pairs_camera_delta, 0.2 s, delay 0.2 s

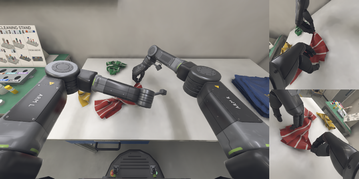R 26 -58 692, 0 64 77, -97 20 -16, 0, tips 16 43 125, 19 54 125, 5 51 126, -12 47 122, -28 49 109. L 22 73 611, 0 62 79, 32 75 -58, 37, tips 15 -21 124, 21 -73 125, 4 -73 125, -13 -72 122, -27 -74 109. Base. Head 0 47. Camera 1361, 0 -64 -77

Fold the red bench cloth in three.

R: position x=+0 y=+0 z=+0 thumb thumb_x=+4 thumb_y=+36 thumb_z=-20 index index_x=+0 index_y=-18 index_z=-9 middle middle_x=+0 middle_y=-11 middle_z=-6 ring ring_x=+0 ring_y=+0 ring_z=+0 little little_x=+0 little_y=+0 little_z=+0 | L: position x=+1 y=+2 z=+3 rotation rx=+0.4 ry=-1.0 rz=-1.1 grip=+1 thumb thumb_x=+0 thumb_y=+0 thumb_z=+0 index index_x=+0 index_y=+0 index_z=+0 middle middle_x=+0 middle_y=+0 middle_z=+0 ring ring_x=+0 ring_y=-1 ring_z=+0 little little_x=+0 little_y=-1 little_z=+0 | base forward=+0 left=+0 turn_left=+0.0
